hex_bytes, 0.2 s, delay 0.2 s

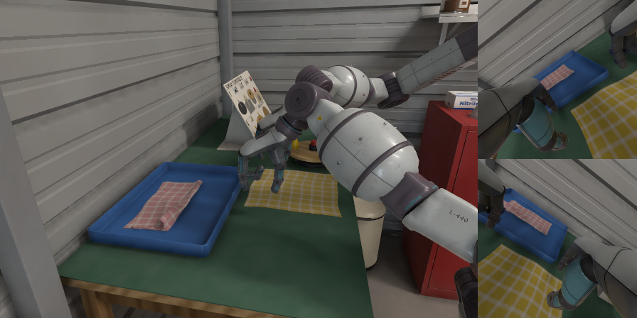R 97 386 953, 1 100 0, -97 1 25, 35, tips 21 20 154, 22 96 155, 9 54 93. L 44 385 744, 1 100 -1, 97 -1 -24, 34, tips 21 -20 153, 21 -96 155, 8 -54 93. Base. Camera 1290, -1 38 92, 100 3 0

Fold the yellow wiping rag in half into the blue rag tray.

7496B68357EB7F181DB438008008008008008008008008008B694482D81E8037FCB4C800800800800800800800800800800800800
